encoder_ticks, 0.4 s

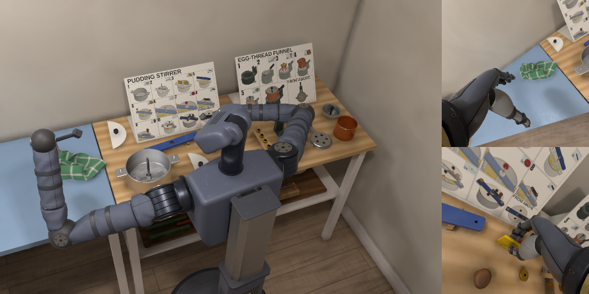R joints 76 51 -89 110 41 -76 82, 561 -227 53, 0 0 -100, 97 -26 0, 13, tips 15 33 125, 24 61 126, 7 61 126, -10 40 66, -22 39 59. L joints 32 69 26 109 75 -115 9, 400 493 332, 0 0 -100, -100 0 0, 96, tips 15 12 123, 21 -106 124, 4 -106 125, -13 -107 122, -28 -104 102. Torso joints 703. Base. Camera -761 517 1520, 60 -35 -72, -45 -89 6
2910,2631,1031,3305,2515,1185,2980,13,15,33,125,24,61,126,7,61,126,-10,40,66,-22,39,59,2407,2828,2342,3285,2897,742,2154,96,15,12,123,21,-106,124,4,-106,125,-13,-107,122,-28,-104,102,703,0,0,2048

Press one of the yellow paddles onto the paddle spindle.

2910,2631,1031,3305,2516,1185,2980,0,15,42,125,24,52,126,7,52,126,-10,40,66,-21,39,59,2408,2828,2342,3284,2897,742,2154,96,15,12,123,21,-106,124,4,-106,125,-13,-107,122,-28,-104,102,703,0,0,2048
